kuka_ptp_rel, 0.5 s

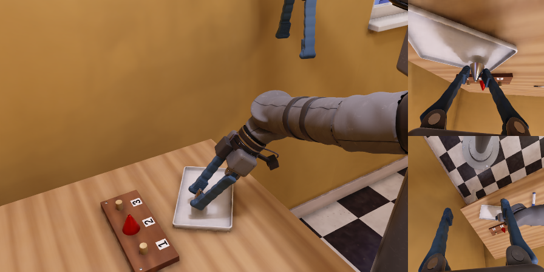R joints 108 37 -82 118 -112 124 -142, 400 -115 333, 0 0 -100, -5 100 0, 124. L joints 87 19 -114 95 -158 72 -106, 645 40 49, 62 -3 -79, 5 100 0, 32. Camera 729 669 612, -13 -83 -54, -99 16 0

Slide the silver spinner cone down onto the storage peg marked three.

L: PTP_REL {A1 -0.81, A2 -2.13, A3 2.17, A4 -8.36, A5 4.63, A6 -3.76, A7 -5.21}
L: GRIP(31.6)
